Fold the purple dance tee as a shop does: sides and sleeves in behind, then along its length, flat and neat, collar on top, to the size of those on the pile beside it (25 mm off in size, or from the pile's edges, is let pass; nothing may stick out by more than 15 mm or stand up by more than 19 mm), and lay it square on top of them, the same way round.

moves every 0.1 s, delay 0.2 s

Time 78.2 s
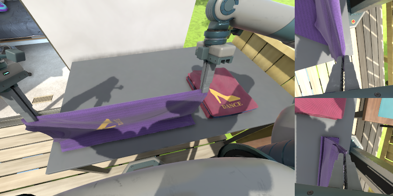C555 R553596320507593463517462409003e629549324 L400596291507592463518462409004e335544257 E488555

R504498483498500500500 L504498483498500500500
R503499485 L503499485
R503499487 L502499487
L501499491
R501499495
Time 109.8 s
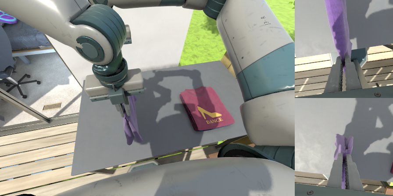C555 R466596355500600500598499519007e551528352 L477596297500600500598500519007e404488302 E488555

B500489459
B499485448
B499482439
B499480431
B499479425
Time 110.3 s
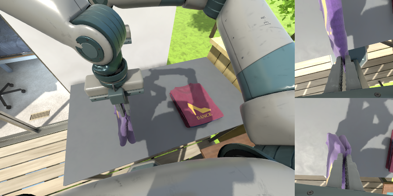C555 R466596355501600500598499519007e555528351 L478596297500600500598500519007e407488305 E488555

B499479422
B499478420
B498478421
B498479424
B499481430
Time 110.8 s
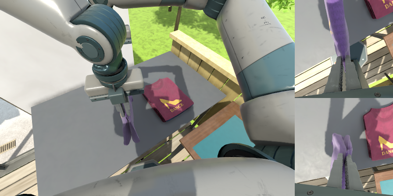C555 R466596355500600500598500519007e551528352 L477596297500600500598500519007e404488302 E488555

B500482437
B499485446
L498500499500501499500 B499488456
B500491468
B500494481
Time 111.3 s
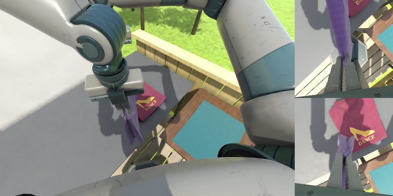C555 R466596355500600500598500519007e550528352 L477596297500600500598500519007e403488302 E488555

hold
hold
hold
hold
hold
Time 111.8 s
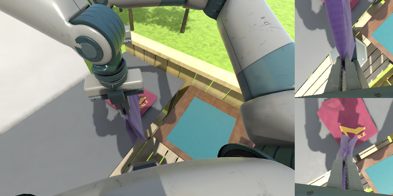C555 R466596355500600500598500519007e551528352 L477596297500600500598500518007e403488302 E488555

L502499499
hold
hold
hold
hold
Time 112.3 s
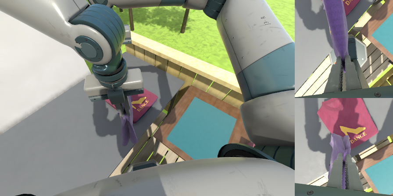C555 R466596355500600500598500519007e550528352 L477596297500600500598500518007e403488302 E488555

hold
hold
hold
hold
hold
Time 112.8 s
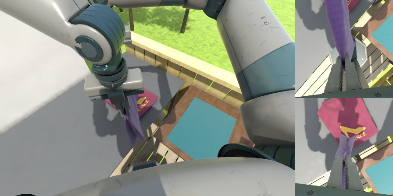C555 R466596355500600500598500519007e550528352 L477596297500600500598500518007e403488302 E488555

hold
hold
hold
hold
hold
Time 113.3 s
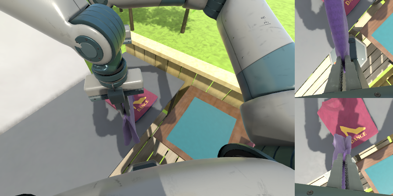C555 R466596355500600500598500519007e550528352 L477596297500600500598500518007e403488302 E488555

hold
hold
hold
hold
hold
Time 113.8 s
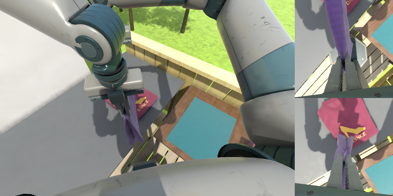C555 R466596355500600500598500519007e550528352 L477596297500600500598500518007e403488302 E488555

hold
hold
hold
hold
hold
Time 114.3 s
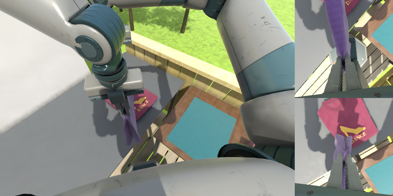C555 R466596355500600500598500519007e550528352 L477596297500600500598500518007e403488302 E488555

hold
hold
hold
hold
hold
hold
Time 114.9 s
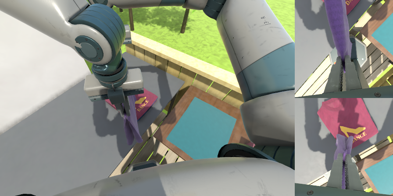C555 R466596355500600500598500519007e550528352 L477596297500600500598500518007e403488302 E488555

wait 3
R499499501 L499499501
R498499504500500501500 L497499504500500501500
R496498508 L494499507
R495498511500501501500 L492499510500501501500
R493498514500502501500 L490498513500502502500
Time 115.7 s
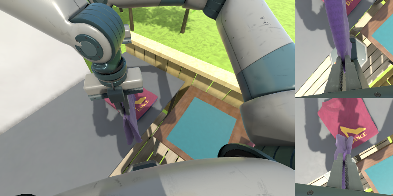C555 R465596357500600500598500519007e550528352 L476596299500600500598500519007e402489302 E488555

R492498516500502502500 L488498516
R491497519500503503500 L486498518500503502500
R490497522500503503500 L484498521500503503500
R489497524500504503500 L482497523500504503500
R488497526500504503500e490503500 L481497525500504504500
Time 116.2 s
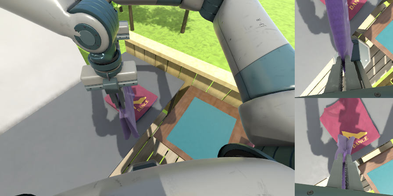C555 R461595365496600500599504515007e548530353 L470595307497600499599503515007e396492302 E488555

R488497528500504504500e490503500 L479497527500504504500
R488497530500505505500e490503500 L478497528500505505500
R488497531500506506500 L476498530500506506500
R488497532500506506500 L475497531500506506500
R488497533500507506500 L474497532500507507500e495505501
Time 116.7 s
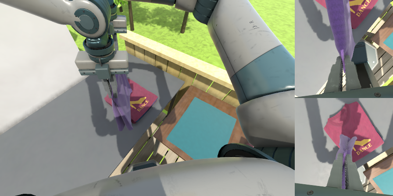C555 R456594378490599499599510508007e544532353 L461594319490600499599510508007e391495302 E488555

R488498533500507507500 L473498533501507507500e497504501
R488498533500508508500 L472499533501508508500e499504502
R489498533501509508500 L472499533501509508500e499505503
R489498534501509508500 L471499534501510509500
R490499534501510509500 L471499535501510509500
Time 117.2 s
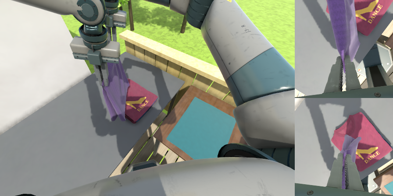C555 R451594392481598500598519498007e539535353 L450594333481598500598519499007e390498302 E488555

R490500533501510509500 L470499534501510510500
R491501532502510510500 L470500534501510510500
R491500531502511510500 L470500534502511510500
R492501530503511510500e497508501 L470501534503511510500e504504505
R492501529503511510500e498507501 L471502533503511510500e505503505
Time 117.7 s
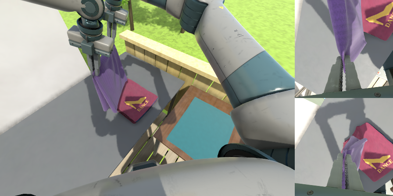C555 R447594406468595505594532485007e537540353 L437594348469595505593532484007e390501304 E488555

R493501528503511510500 L471502533503511510500
R494502527503511510500 L472502532503511510500
R495503526503511510500 L473503531504511510500
R494503523504511510500 L474503530504511510500
R495503522504511509500 L475503530504511510500
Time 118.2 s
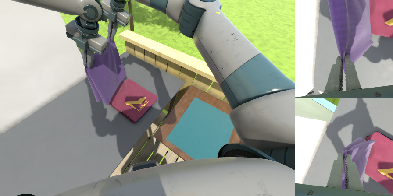C555 R444595419457589514584546472007e537543353 L425595363457589514584545471007e391503306 E488555

R495503520504510509500 L476504528504510510500e503505505
R496505519504510509500 L477505527505510509500
R496506517504510508500 L479505525505509508500e497512505
R496505516504509507500 L480505524504509507500e490520505
R496505514504508507500 L481505523504509507500e490520505
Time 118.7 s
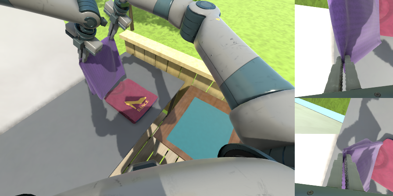C555 R442598428449582526573558462007e540548354 L414598376449582526573558463007e391506308 E488555

R496506513504508507500 L482506521504508507500
R496506512504507506500 L484506520504507506500
R497505510504506506500 L487506518504507505500e494516504
R497505510503506505500 L488506517504506505500e490520503
R497506509503505504500 L488506515503506504500e490521503
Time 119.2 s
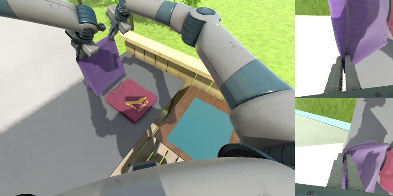C555 R440601435445575537563566458007e541552354 L407601386445575536563566458007e387513309 E488555

R497507508502505503500 L489507513503505504500
R497507507502504503500e496503499 L490506512502504503500
R497506506e493504498 L493506510502503502500
R498505506501502502500 L495505508
R497505506501501501500 L496505506501501501500
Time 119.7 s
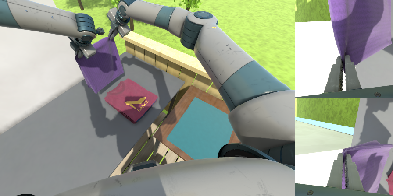C555 R438604439444571543556570457007e540554354 L402604392445571543556570456007e384519310 E488555

R497505505 L497505505
R497504505 L497505505
R498504503 L498504504
R499503502 L499503503
R499502501 L499502502
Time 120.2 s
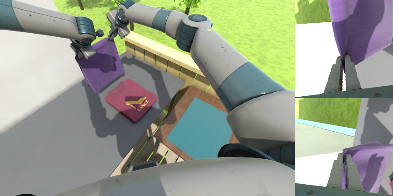C555 R437606442444571544556571457007e536556353 L400606395444571543556571457007e384521311 E488555

R500501501 L499502501
R500501501
hold
hold
L501499499
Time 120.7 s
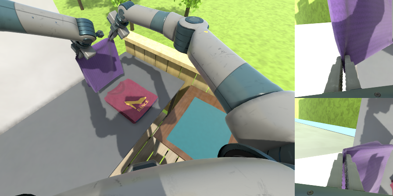C555 R436608443444571544556571457007e534557353 L400608396444571544556571456007e384522312 E488555

hold
hold
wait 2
R501498497 L501498499
hold
hold
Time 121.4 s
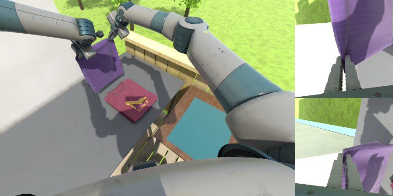C555 R436608443444571544556571457007e534557353 L400608396444571544556571457007e384522312 E488555

hold
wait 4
R503501497 L503502497
R505505496 L504505496500500501500
R507508495 L506509494
R508509494 L507509494e500512504
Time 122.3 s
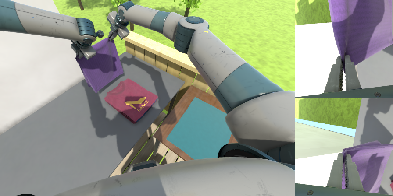C555 R437609442444571544556571457007e536558353 L401609396444571544556571457007e385522312 E488555

R508509493 L508510493e498515504
R508510492499500500500 L508510493e498516504
R509510492 L508510492e500513504
R510510491 L509511492
R511509491 L511509491
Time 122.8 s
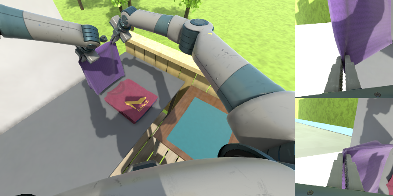C555 R440613440444571543556571456007e541560354 L403613393444571543556571457007e384527313 E488555

R512508490 L513508491
R514507489 L514507489
R515507488 L514507489
R516506487 L515506488
R516505486 L516505487
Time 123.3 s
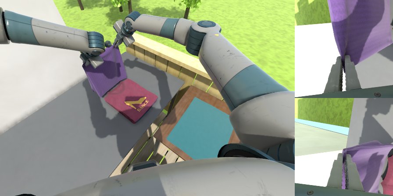C555 R445617436444571543556570456007e549561355 L409617389444570544556571457007e386530315 E488555

R517504485e523498500 L518505486
R519504485 L519505485
R520504484 L520505484
R521506483 L520505483
R521506483 L520506483
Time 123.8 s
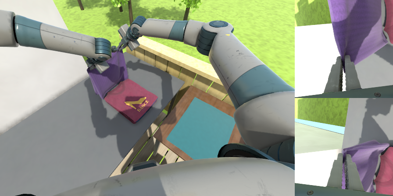C555 R453620430444571543556571456007e560561355 L417621383444570544555571457007e389532317 E488555

R520506483 L520506483
R520506483 L520507484e515503507
R520507483 L520507484
R520508483 L521508484
R520509484e521503496 L520509484
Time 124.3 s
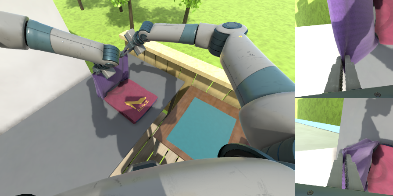C555 R461623424444571543556571456007e572562353 L424623377444570544555571457007e394532320 E488555

R520511484e522502495 L520511484
R520512483 L520512483
R520513483 L520513483
R520514483 L520514483499500500500
R520515483 L520515484
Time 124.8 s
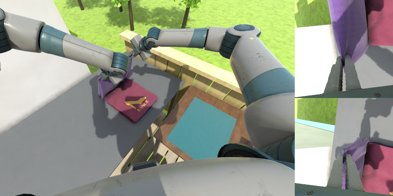C555 R469627417444571543556571456007e582563351 L433628371444570544555571457007e400536323 E488555

R520515484500500499500 L520516484499500499500
R519515484 L519515484
R519516484499500499500 L519516484
R518516484 L519517484e520512507
R518516485 L518516485e523507507
